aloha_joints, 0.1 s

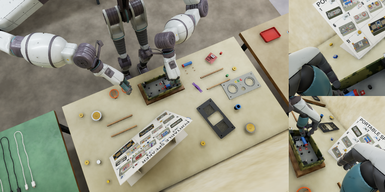R joints 38 77 -47 139 56 -55 28, 441 -237 194, -1 0 -100, 82 57 -1, 119, tips 21 -14 152, 30 130 154, 6 130 155. L joints 23 28 -46 129 -3 -93 54, 507 49 88, 10 0 -99, -99 -5 -10, 0, tips 21 -43 153, 24 -73 155, 9 -54 92. Torso joints 568. Base. Camera 861 -262 1185, -29 12 -95, 41 91 -1
[0.408, 0.486, -0.795, 2.253, -0.045, -1.622, 0.940, 0.00, 0.021, -0.043, 0.153, 0.024, -0.073, 0.155, 0.009, -0.054, 0.092, 0.668, 1.351, -0.824, 2.425, 0.971, -0.957, 0.492, 1.00, 0.021, -0.014, 0.152, 0.030, 0.130, 0.154, 0.006, 0.130, 0.155, 0.568, 0.000, 0.000, 0.000]

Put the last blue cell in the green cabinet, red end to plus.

[0.367, 0.579, -0.730, 2.336, 0.041, -1.630, 0.927, 0.02, 0.022, -0.041, 0.153, 0.024, -0.074, 0.155, 0.009, -0.054, 0.092, 0.667, 1.348, -0.825, 2.424, 0.969, -0.959, 0.492, 1.00, 0.021, -0.013, 0.152, 0.030, 0.130, 0.154, 0.006, 0.130, 0.155, 0.568, 0.000, 0.000, 0.000]
